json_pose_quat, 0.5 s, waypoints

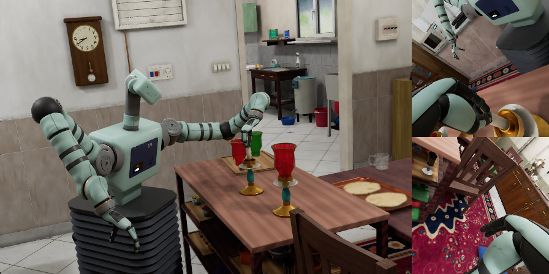R 353 -436 83, -9 1 -100, 100 1 -9, 81, tips 13 -10 103, 18 89 104, 3 90 105. L 475 285 214, 0 0 -100, 20 98 0, 3, tips 13 -33 103, 18 -47 105, 3 -51 105. Base. Camera 1194 -1358 683, -48 85 -23, 88 47 -9
{"right": {"position": [0.353, -0.436, 0.083], "rotation": [0.039, -0.704, -0.709, 0.028], "gripper": 0.081, "thumb": [0.013, -0.010, 0.103], "index": [0.018, 0.089, 0.104], "middle": [0.003, 0.090, 0.105]}, "left": {"position": [0.475, 0.285, 0.214], "rotation": [0.000, 0.102, 0.995, -0.001], "gripper": 0.003, "thumb": [0.013, -0.033, 0.103], "index": [0.018, -0.047, 0.105], "middle": [0.003, -0.051, 0.105]}, "base": [0.000, 0.000, 0.000]}

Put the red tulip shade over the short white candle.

{"right": {"position": [0.353, -0.436, 0.084], "rotation": [0.038, -0.704, -0.709, 0.028]}, "left": {"position": [0.475, 0.285, 0.233], "rotation": [0.001, 0.102, 0.995, -0.001], "gripper": 0.001, "thumb": [0.014, -0.042, 0.102], "index": [0.017, -0.041, 0.103], "middle": [0.004, -0.048, 0.104]}}
